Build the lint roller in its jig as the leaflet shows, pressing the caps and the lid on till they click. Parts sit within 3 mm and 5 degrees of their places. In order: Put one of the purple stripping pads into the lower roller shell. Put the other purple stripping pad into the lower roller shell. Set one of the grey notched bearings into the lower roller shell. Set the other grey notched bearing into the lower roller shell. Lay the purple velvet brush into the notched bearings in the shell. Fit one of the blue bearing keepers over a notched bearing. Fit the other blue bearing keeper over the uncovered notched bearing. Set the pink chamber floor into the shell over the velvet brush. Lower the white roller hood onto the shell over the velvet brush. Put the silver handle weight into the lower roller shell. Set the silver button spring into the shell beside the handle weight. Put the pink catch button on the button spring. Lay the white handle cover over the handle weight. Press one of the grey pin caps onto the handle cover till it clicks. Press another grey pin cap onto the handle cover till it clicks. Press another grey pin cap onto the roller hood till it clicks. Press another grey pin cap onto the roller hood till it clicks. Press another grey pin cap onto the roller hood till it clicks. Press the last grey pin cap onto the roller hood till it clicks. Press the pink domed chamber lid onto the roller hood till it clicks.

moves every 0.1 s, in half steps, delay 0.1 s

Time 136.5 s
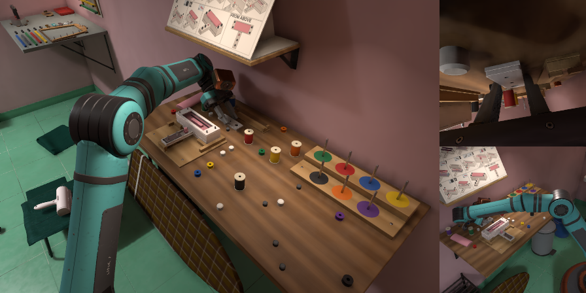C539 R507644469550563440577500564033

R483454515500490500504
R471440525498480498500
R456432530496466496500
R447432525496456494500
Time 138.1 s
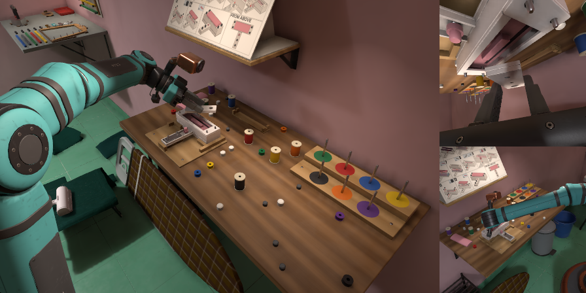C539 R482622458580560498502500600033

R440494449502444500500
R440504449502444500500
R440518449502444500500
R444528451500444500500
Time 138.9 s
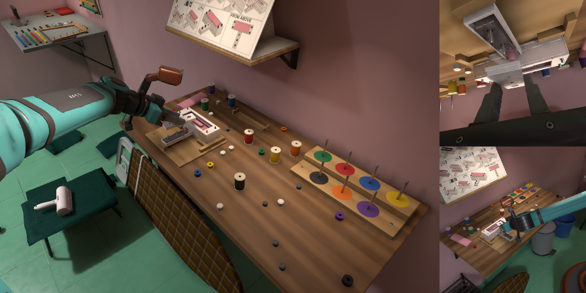C539 R465626445568560542447500585033

R492516492498480506500
R496506496
hold
R498498498500498500500
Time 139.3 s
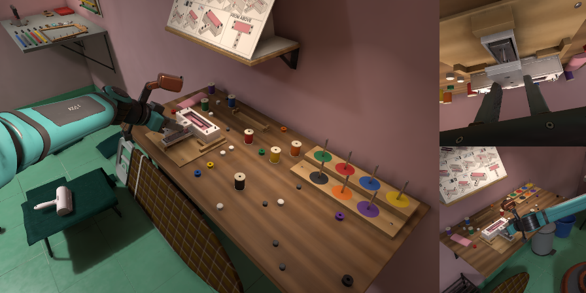C539 R463630443560563550436500577033

hold
R500498498
hold
R498502496
R498506496
R496510496
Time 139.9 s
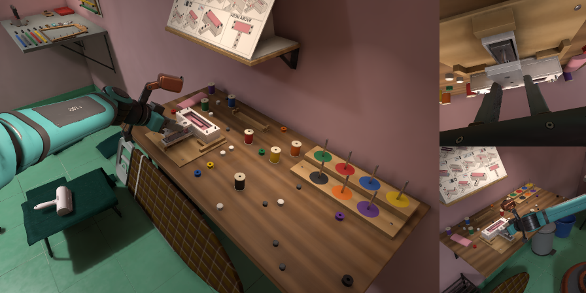C539 R463630443559563550435500576033

R498512496
R498512496
R500512498
R500510498
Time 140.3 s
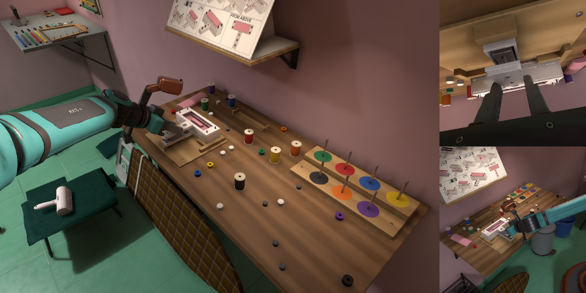C539 R463632443559563550435500576033

R500510498
R500510498
R500510496
R500510496
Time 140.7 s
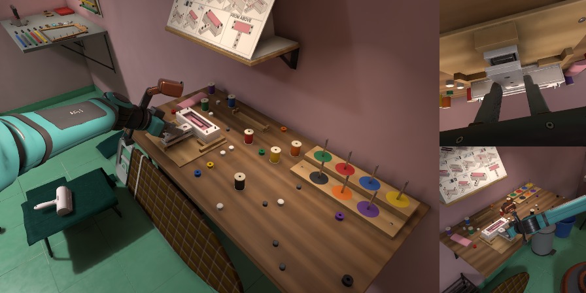C539 R463634443559563550435500576033

R500510496
hold
hold
hold
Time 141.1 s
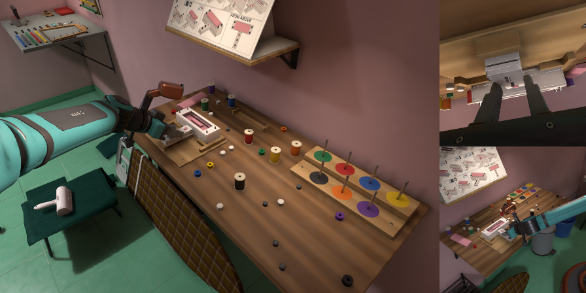C539 R463636443559563550435500576033

hold
R498498498500500500510
R498498498500500500505
R500496498
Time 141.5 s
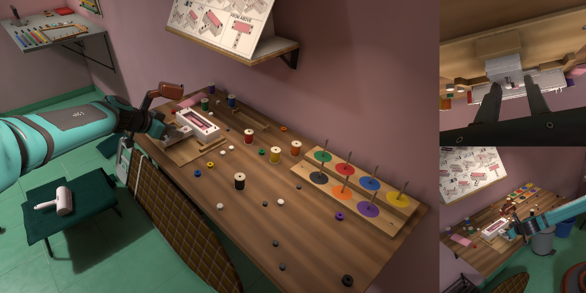C539 R463636443559563550435500576043

R500486498500500502500
R502474496498502504500
R507466486494504508500
R515462473491508512500
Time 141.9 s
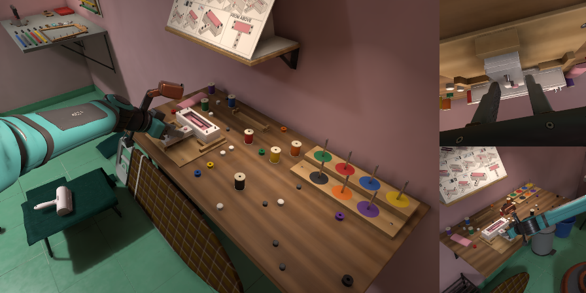C539 R463635443559563550435500576038

R533460446487512515500
R550460418485516519491
R565466393483516523500
R576476380483518525500
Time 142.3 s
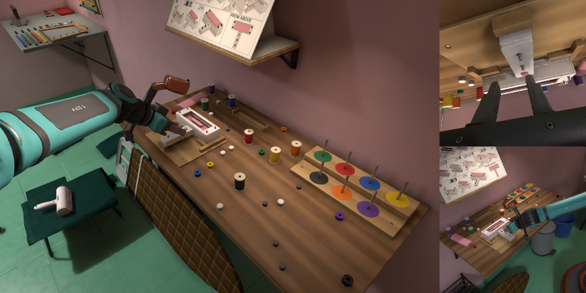C539 R466630437557570543439500580038

R582490374485518525500
R586502372485518525500
R588510372485518525500
R588514372485518525500
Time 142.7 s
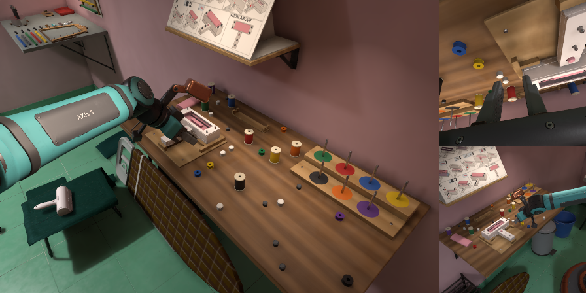C539 R478628420550580532447499585029

R588514372485518525500
R587514370485518523500
R587512370487518523500
R587510370487518525500
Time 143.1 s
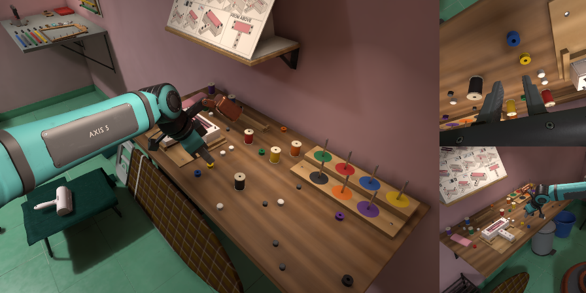C539 R492630401541589522455499589029

R589510370487518525500
R589512370487518527500
R589514370489518527500
R589514370489518527500
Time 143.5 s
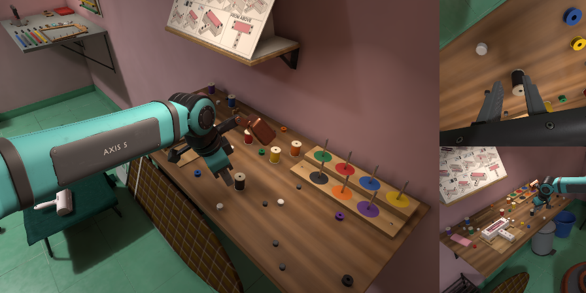C539 R505632382530594513463499593029

R588514372489518527500
R588512372489518525500
R586514374491518526500
R580516382491518526500
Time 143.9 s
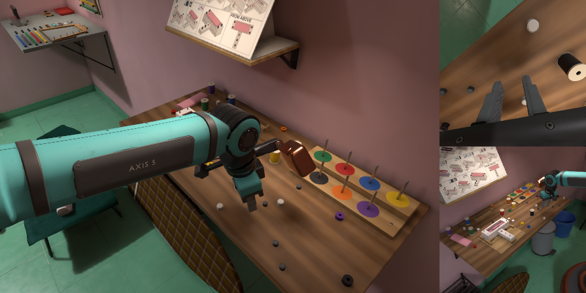C539 R518634363517598506471499596029

R565518403493516526500
R545520432493514522500
R526516459495510516500
hold
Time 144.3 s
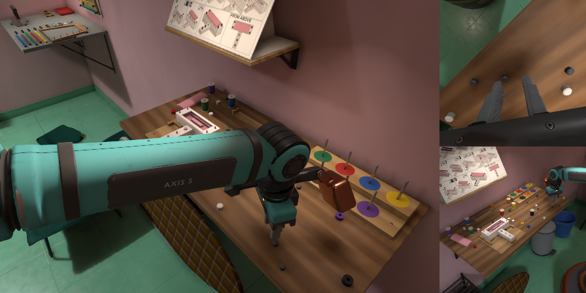C539 R529637348504600502480499598029

hold
hold
R500500500498500500500
hold
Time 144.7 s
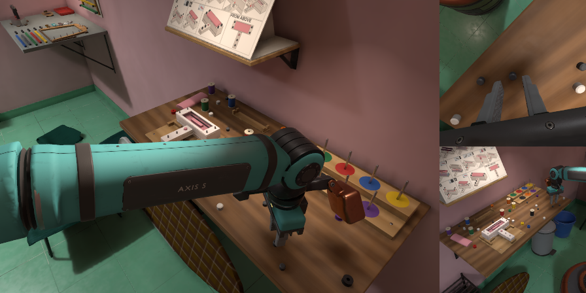C539 R530638345500600501482499598029

R498502500
R498516500
R498532498
R500542500
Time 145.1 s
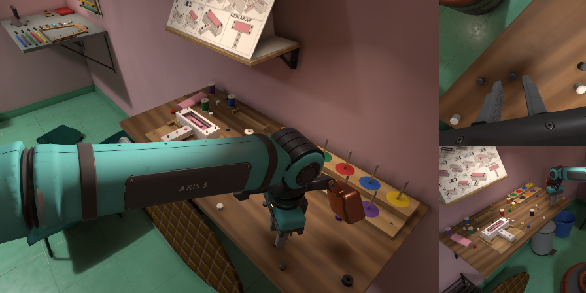C539 R530639345500600500482500598029

R500540500
R498530500
R498518500
hold
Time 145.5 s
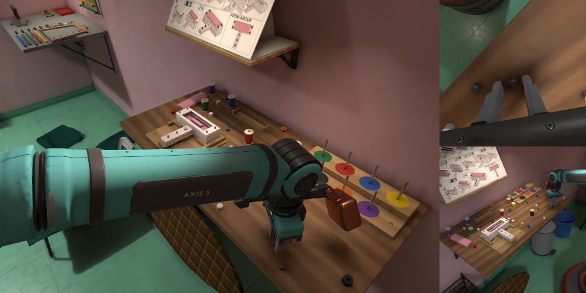C539 R531645345500600500482500598029

hold
hold
R498498498500500500471
hold
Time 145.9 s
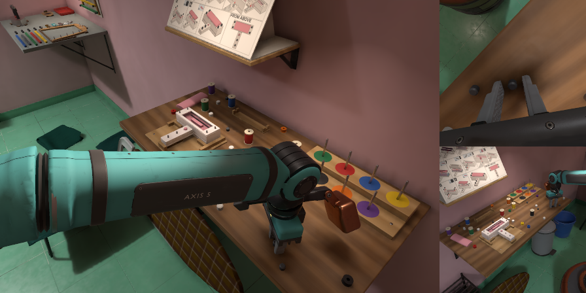C539 R531646345500600500482500598029

hold
hold
R498492502
R496484504
R487470513
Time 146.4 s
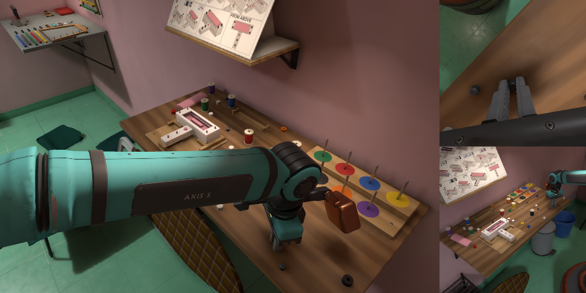C539 R531646345500600500482500598012

R473458529
R453448552
R436444575
R421446594
